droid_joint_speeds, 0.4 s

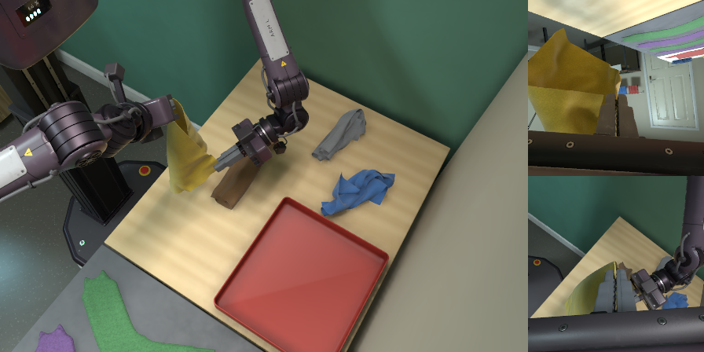R joints 51 47 -53 120 -68 11 -160, 367 7 1208, -16 75 -64, 75 51 42, 2. L joints 66 24 -116 53 -30 71 6, 445 49 991, -45 -82 -34, 82 -54 22, 2. Torso joints 946. Base. Camera 817 -381 1957, -24 42 -88, 85 53 2

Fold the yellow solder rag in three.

[-0.05, 0.16, 0.04, 0.12, 0.03, -0.09, 0.06, 0.98, 0.04, 0.25, 0.16, 0.40, -0.06, -0.42, 0.06, 1.00, 0.000, 0.000, 0.000, 0.000]
